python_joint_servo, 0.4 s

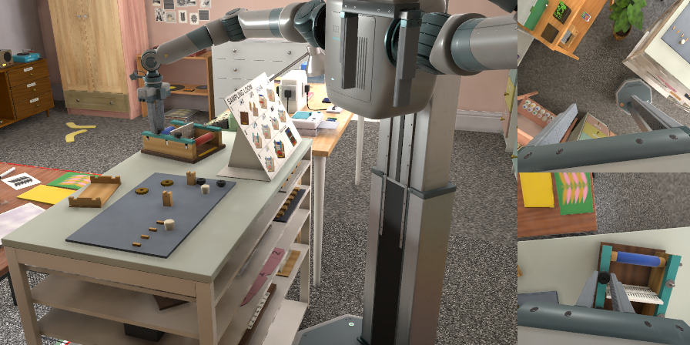R joints 46 85 -66 70 -87 70 43, 429 -783 107, 0 0 -100, -85 -52 0, 28. L joints 120 76 -81 123 -61 116 -125, 384 418 496, 0 0 -100, 0 -100 0, 128. Torso joints 855. Base. Camera 924 1087 698, -41 -83 -38, -89 45 -2
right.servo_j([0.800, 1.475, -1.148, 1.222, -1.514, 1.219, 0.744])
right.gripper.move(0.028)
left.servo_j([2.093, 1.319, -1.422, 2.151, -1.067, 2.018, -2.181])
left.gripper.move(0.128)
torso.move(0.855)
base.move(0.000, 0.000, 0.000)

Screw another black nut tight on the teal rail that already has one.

right.servo_j([0.787, 1.472, -1.129, 1.220, -1.520, 1.226, 1.861])
right.gripper.move(0.000)
